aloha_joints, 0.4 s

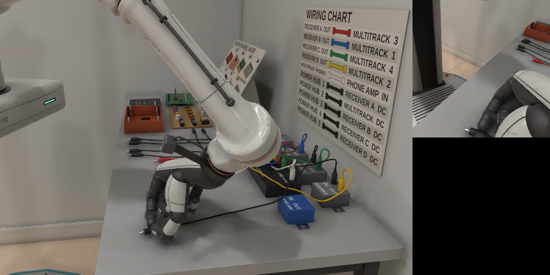R joints 13 69 66 -24 106 -167, 525 -112 3, -34 -24 -91, -57 82 0, 0, tips 24 52 154, 26 79 156, 9 62 100, -14 57 90, -30 56 81. Torso joints 589. Base. Camera 759 -702 422, -20 92 -34, 98 21 0
[0.226, 1.212, 1.152, -0.426, 1.843, -2.912, 0.00, 0.024, 0.052, 0.154, 0.026, 0.079, 0.156, 0.009, 0.062, 0.100, -0.014, 0.057, 0.090, -0.030, 0.056, 0.081, 0.589, 0.000, 0.000, 0.000]

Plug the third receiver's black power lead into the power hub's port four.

[0.227, 1.183, 1.170, -0.434, 1.858, -2.918, 0.00, 0.024, 0.054, 0.154, 0.026, 0.077, 0.155, 0.009, 0.062, 0.096, -0.015, 0.059, 0.085, -0.030, 0.057, 0.078, 0.589, 0.000, 0.000, 0.000]
